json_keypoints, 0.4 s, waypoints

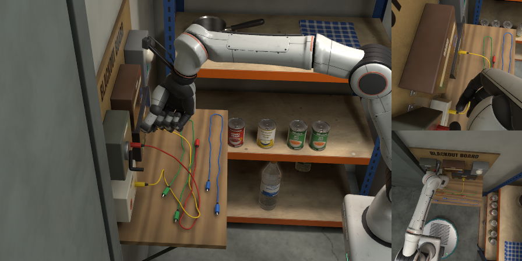R 763 -15 251, 44 58 -68, -4 -74 -67, 11, tips 23 44 155, 25 90 157, 9 62 100, -14 57 89, -31 56 81. Base. Camera 492 1005 1160, 10 -75 -65, -99 -14 1
{"arm": {"points": [709.6, -85.5, 332.2, 763.5, -3.9, 261.0, 762.3, -26.8, 240.5], "thumb": [23.4, 43.9, 154.6], "index": [24.7, 89.7, 156.7], "middle": [8.8, 62.3, 100.4], "ring": [-13.8, 57.4, 89.2], "little": [-30.6, 55.9, 80.8]}, "base": [0.0, 0.0, 0.000]}

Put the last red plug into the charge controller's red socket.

{"arm": {"points": [650.0, -126.6, 297.2, 711.0, -87.9, 200.1, 698.2, -112.5, 187.1], "thumb": [23.7, 44.2, 154.6], "index": [24.7, 89.5, 156.6], "middle": [9.0, 61.6, 105.5], "ring": [-13.7, 57.0, 93.9], "little": [-29.7, 56.0, 84.9]}, "base": [0.1, 0.0, 0.000]}
